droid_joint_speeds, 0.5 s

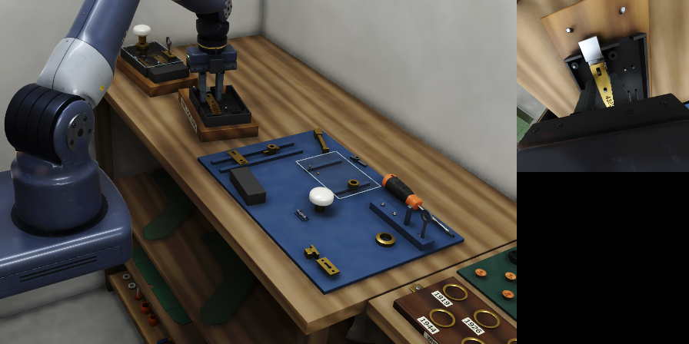R joints -35 54 66 0 61 -44, 513 320 57, 0 0 -100, 98 -19 0, 27. Torso joints 526. Base. Camera -147 -972 755, 45 72 -53, 87 -50 7

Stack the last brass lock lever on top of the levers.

[0.13, -0.22, 0.27, 0.01, -0.06, -0.22, 0.71, 0.000, 0.000, 0.000, 0.000]
